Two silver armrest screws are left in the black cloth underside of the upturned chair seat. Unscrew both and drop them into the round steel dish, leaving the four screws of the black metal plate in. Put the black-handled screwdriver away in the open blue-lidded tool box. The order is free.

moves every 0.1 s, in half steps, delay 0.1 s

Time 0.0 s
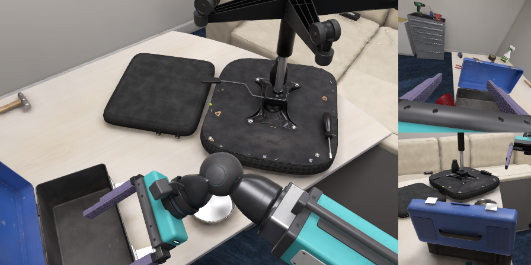C550 R447668324416549475467491594128e525638327

hold
R503504505502500498500
R510510512505500497493
R521522527511500494500
R530536541516500491492
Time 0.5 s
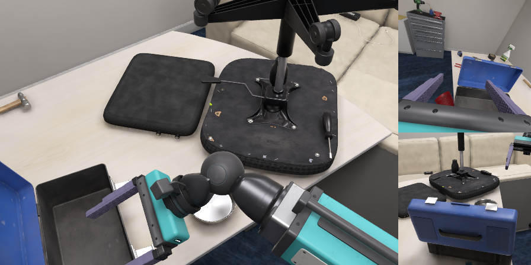C550 R448670326417551477467489594121e526638327

R543550558523500486500
R554560575530498482491
R561568582535498481500
R564572587535498479491
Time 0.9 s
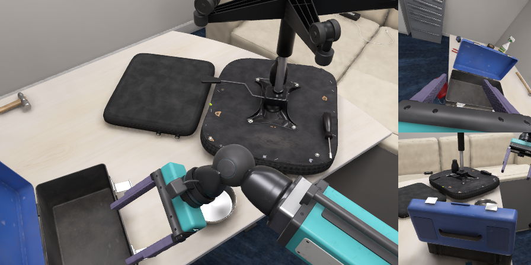C550 R458681339423562486464476590104e530640332

R567572590535498477500
R567572592536498475492
R567570590536498475500
R567570590534496474492
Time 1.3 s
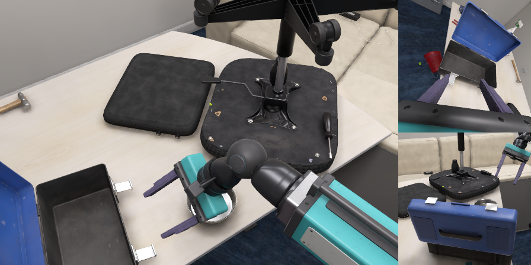C550 R472696357434575503457460581087e535645338

R571568590534496474500
R571566590534496474493
R573562589532494474500
R576558587530494474495
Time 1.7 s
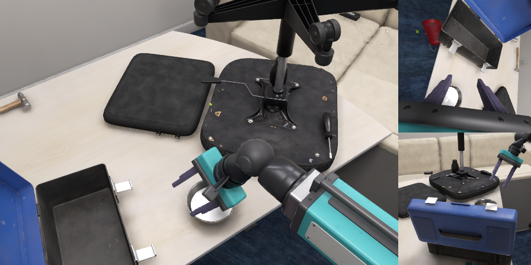C550 R486710376447583519446450568072e540652344

R582552589528494473500
R584548587526492475496
R586540587524492474500
R590536586522492474500
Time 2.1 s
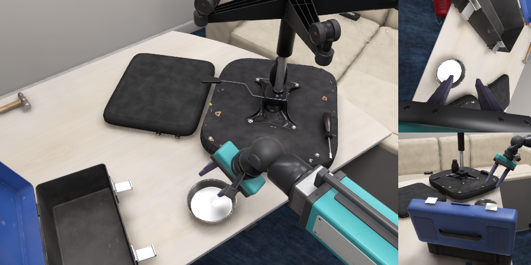C550 R501720393460586532435449556063e545659351

R593528583519490475500
R595524581517490477497
R598518580515490477500
R600514578513488478500
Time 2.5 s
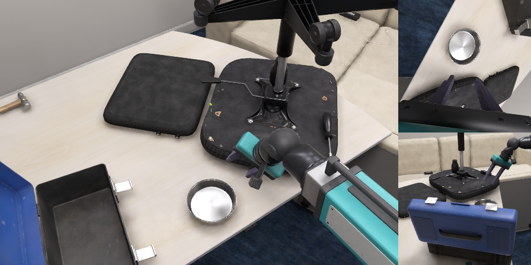C550 R523727412473587542421455542060e554664360

R601510576511488478500
R601506576509488477500
R603506577509488477500
R603506575508488479500
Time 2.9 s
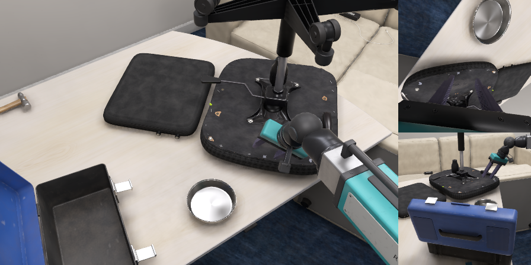C550 R545729429482587546411465531060e565666372

R603506575508490479500
R601504574509490477500
R601504574507488477500
R603504575506488479500
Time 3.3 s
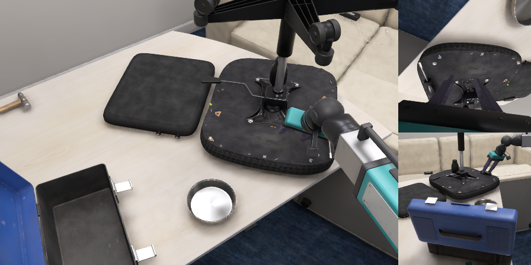C550 R563730443490586550406476523060e578667384

R601504574506488479500
R597504571506490479500
R587502563506490481500
R573502554504492482500
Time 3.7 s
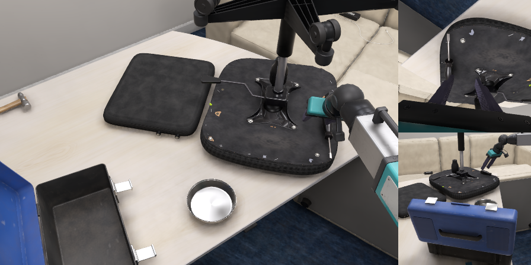C550 R587731460499585553401492512060e590669397

R553502540503494486500
R535500526502496492500
R520500512
R509500506500500498500
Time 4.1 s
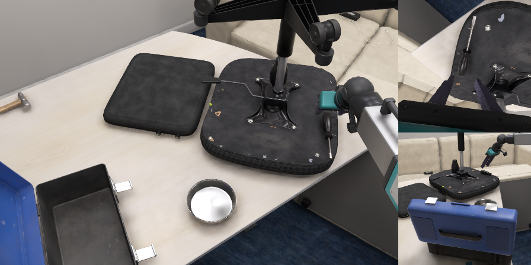C550 R597732467503584554400499507060e597670404

hold
hold
hold
hold
R500506500500502500500
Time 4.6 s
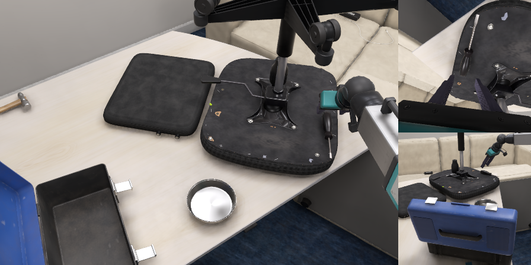C550 R598732468504584554400500507060e598670405

R502516500500504500497
R502528500500504500500
R504536499500506500500
R504542499500506500497
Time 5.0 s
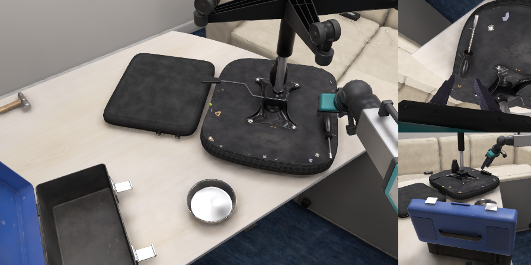C550 R598735468505584554400500509057e597673405

R504544501500504500496
R502538500
R502528500500502500500
R500518500
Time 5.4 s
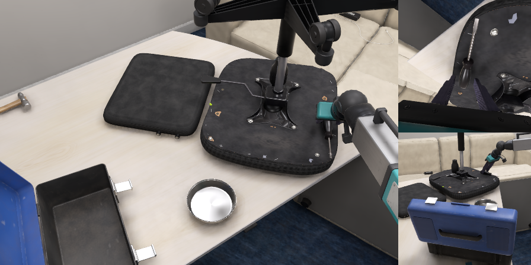C550 R599744468507584554401500513053e597681405

R500512500
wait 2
R500500500500500500460
R500500500500500500460
R500500500500500500460
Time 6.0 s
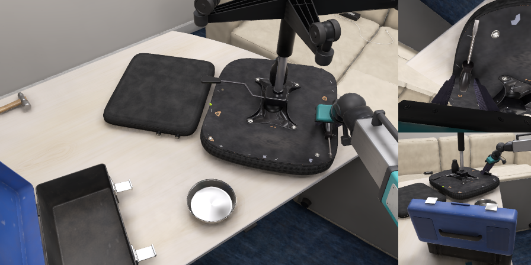C550 R599747468507584554401500513053e597683406

hold
R500498500500500500460
R500500500500500500468
hold
hold
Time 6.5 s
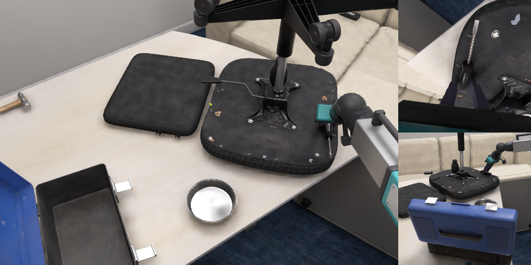C550 R599747468507584554401500513031e597683406

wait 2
R500494498500504500500
R501488496498508502500
R500482492495518505500
R501482486490530508500
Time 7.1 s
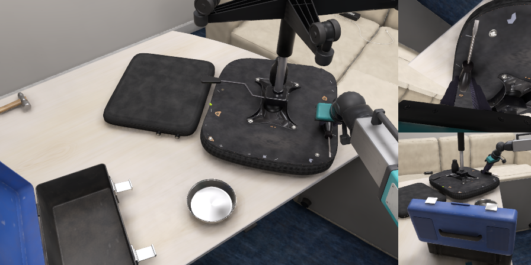C550 R599745467509585553402499517031e596682405

R500484480486544507500
R501488476484554509500
R501494476486562507500
R501498474487564503500
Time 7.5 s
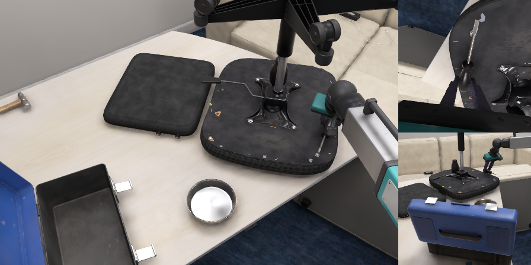C550 R599742463519590540413496549031e591676409

R500500471490564500500
R502500472492566498500
R502500472495566497500
R501500474495564493500
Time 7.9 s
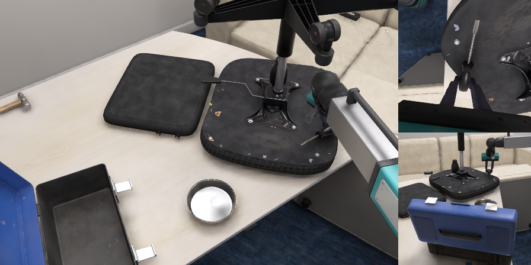C550 R600742457533592521446500584031e582675417

R501500474498564489500
R501500474501564486500
R499506473503560484500
R501510476504552482500
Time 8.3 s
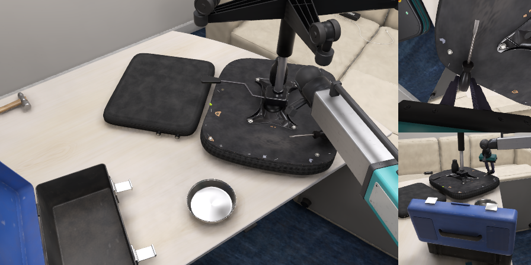C550 R600742451546589502490503599031e574676425

R502514482503540484500
R500516488504528489500
R499514494503516495500
R499510496500506498513
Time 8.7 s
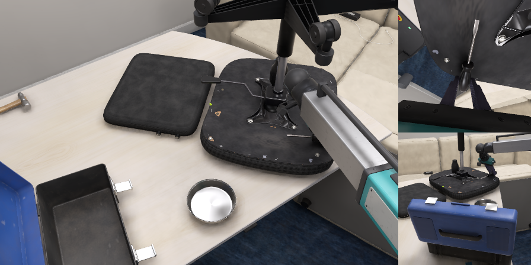C550 R600745448554584491516500599031e569682430

R500506500500502500500
R500502500
hold
hold
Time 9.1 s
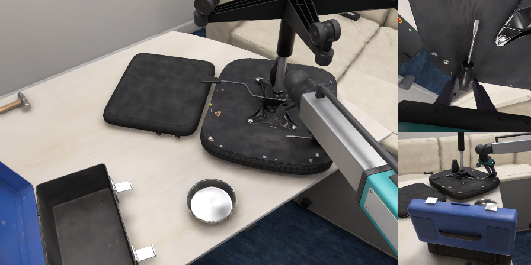C550 R600746447554584490518500598044e569684431

hold
R498500502501500504500
R496502501502500511500
R494502501502500519500
R489504502505500526500
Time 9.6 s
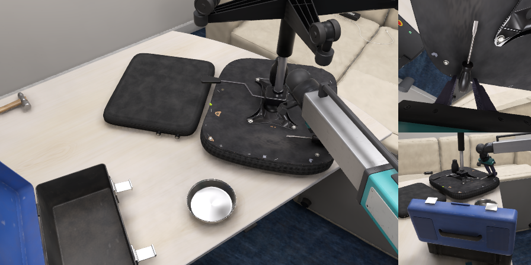C550 R599747448550586491518500598044e570683430

R485504503507500534500
R483504503507500542500
R479504504508500549500
R479504504510500551500
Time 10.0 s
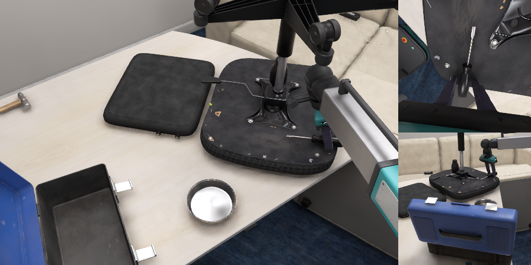C550 R596748448525597495518500598044e581677428

R479502504510500551500
R477500503510500551500
R477498503510500551500
R477496503510500551500
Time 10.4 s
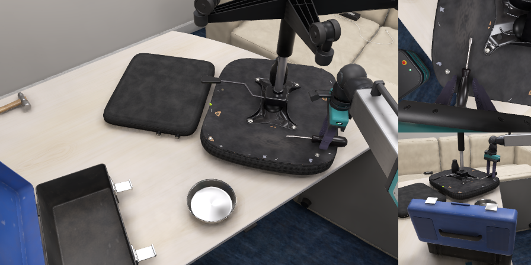C550 R591748449489599502518500598044e599675423

R479496504510498551500
R478496506510500551500
R478494506507500553500
R479494504507500553500
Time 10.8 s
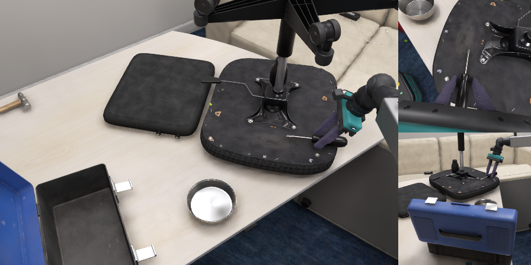C550 R587747450454588509518500598044e616680419

R481496504510500551500
R481496502510500551500
R483496505510500551500
R485498505510500551500
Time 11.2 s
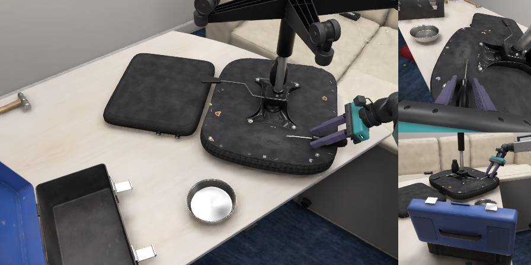C550 R583746450425565513518500598044e631693417

R485500503510500551500
R485498501510500551500
R487498501508500549500
R489500502507500546500
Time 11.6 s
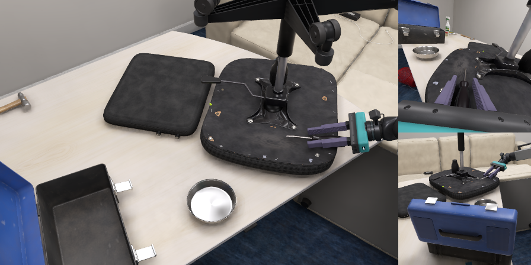C550 R580746451407532517518500598044e640712416

R491502502506500540500
R496502501506500532500
R496500499506500522500
R498500500503500515460
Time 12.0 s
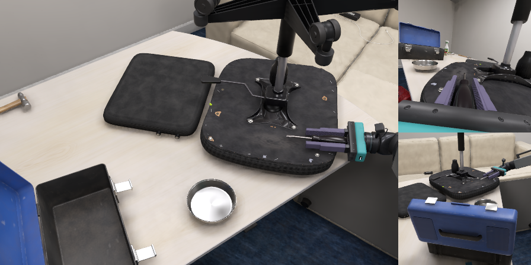C550 R578746451402506518518500598044e643730417

R498500500501500506460
R500500500500500502460
R500500500
R500500500500500500461
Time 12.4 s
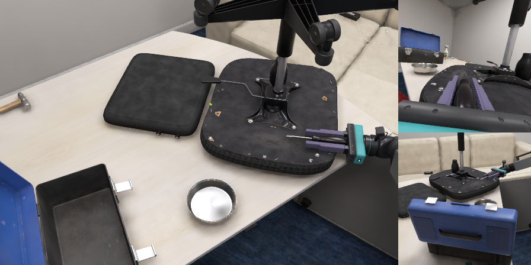C550 R578746451402501518518500598032e643734417

hold
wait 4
R498496500503500495500
R498488498507500487500
R499478494513498476500
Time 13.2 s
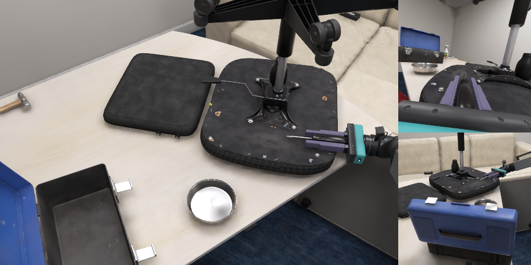C550 R578746451402502518518499598032e642733417

R502470490521496468500
R500466488527494457500
R501462486531490447500
R501462484535484442500
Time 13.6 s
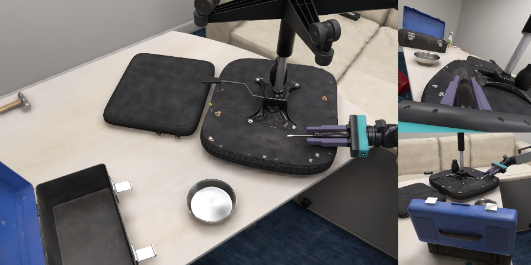C550 R578740450404521517513481597032e641716415

R503466484535480440500
R505472485533476439500
R506474483529472441500
R508478483526466442500
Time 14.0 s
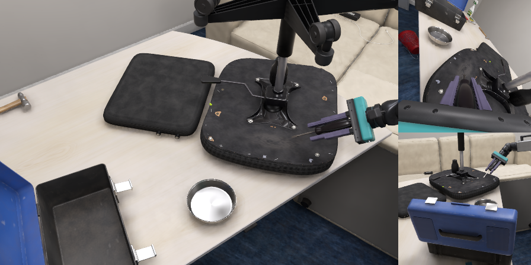C550 R579733446419556515486457589032e632688412

R510484482522464441500
R510488482520462441500
R512492482516458442500
R514498482512456443500
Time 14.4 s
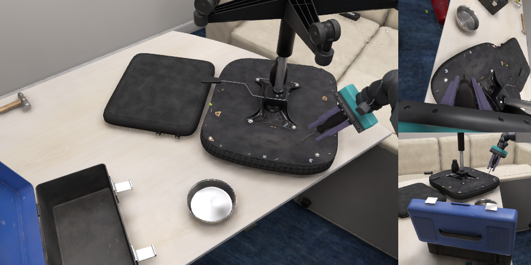C550 R580730443442581510451456575032e618669411

R516502483507456446500
R514506482502458451500
R511510486501462457500
R510512490499470465500
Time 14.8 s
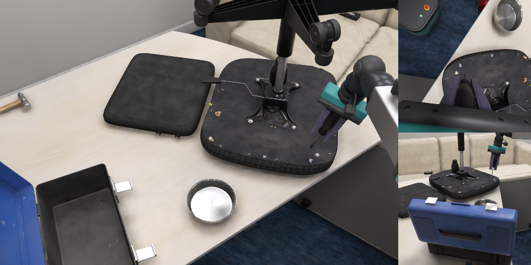C550 R584730439479598503414480547032e600660411

R508512491497478475500
R505508495497486485500
R503506496500494492500
hold
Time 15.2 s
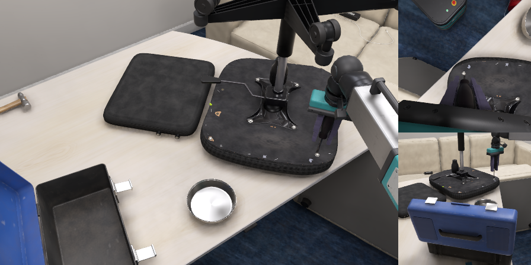C550 R585732437499600500405499531032e590661412

R498500498500500500500
hold
hold
R500502500500504500500
R500504500500508500500
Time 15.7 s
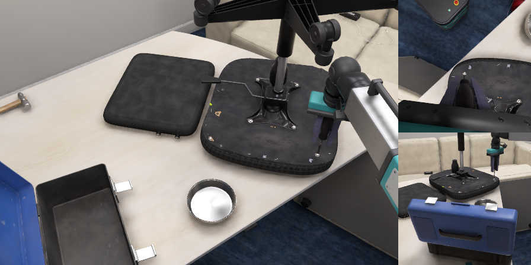C550 R585733437500600500405500531032e589661412

R500506500
R500508500500504500500
hold
hold
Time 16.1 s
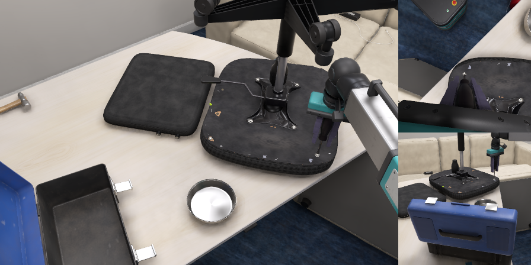C550 R585733436500600500406500534032e589662412

R500512502
R500516502500496500500
R500518502500466500500
R500518502500428500500
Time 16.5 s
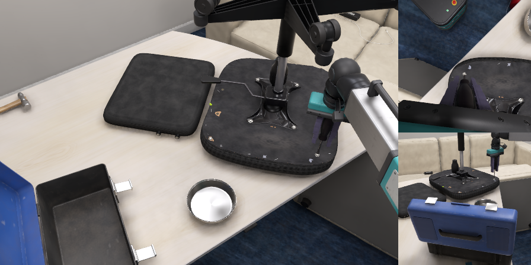C550 R585733436500600501405500532032e589662412

R500516502498408500500
R500516502500404500500
R500516502500402500500
R500516500500402500500
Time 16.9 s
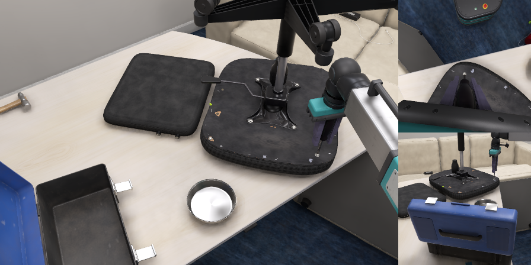C550 R585733436500600500404500472032e590662412

R500516502500404498500
R500516502500406500500
R500516502500406500500
R500516502500406500500
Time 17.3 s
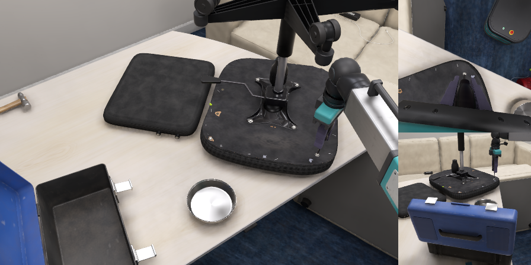C550 R585733437500600500442500419032e589662412

R498516502500408498500
R500516502500408500500
R500516502500408500500
R500516500500408500500
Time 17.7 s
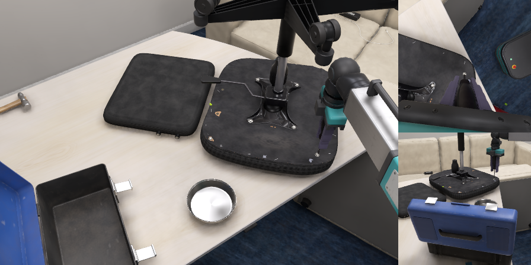C550 R585733437500600500504500400032e589662412

R498516500500414500500
R498516500500444500500
hold
hold
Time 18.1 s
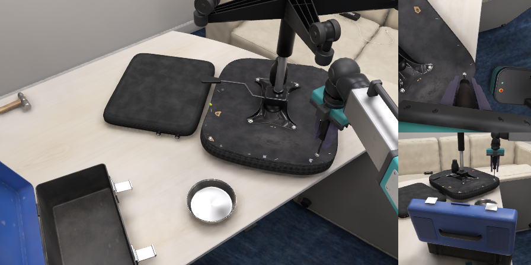C550 R585733436501600500551500414032e589662412

hold
R500506502
R500498502500506502500
R498496502500536502500
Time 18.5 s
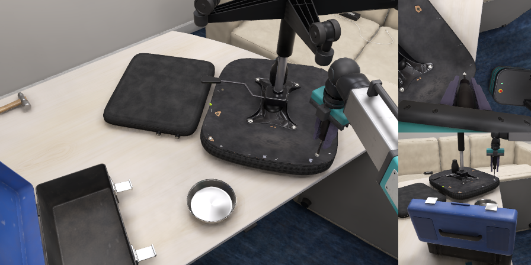C550 R585733437500600500551500414032e589662412

R500496500500570500500
R500498500500588500500
R500500500500590500500
R500500500500590500500
